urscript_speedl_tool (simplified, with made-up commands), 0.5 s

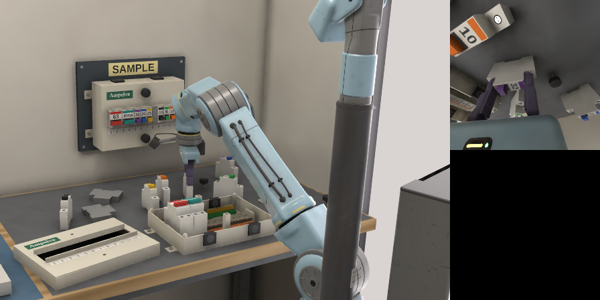R -80 559 1645, 0 100 0, -16 -1 99, 44. Base. Camera 621, 1 28 96, 100 -4 0

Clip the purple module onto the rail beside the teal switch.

speedl(in_tool([0.001, -0.011, -0.056, 0.00, 0.00, -0.05]), a=5)
rq_move(133)
set_base([0.000, 0.000, 0.000])
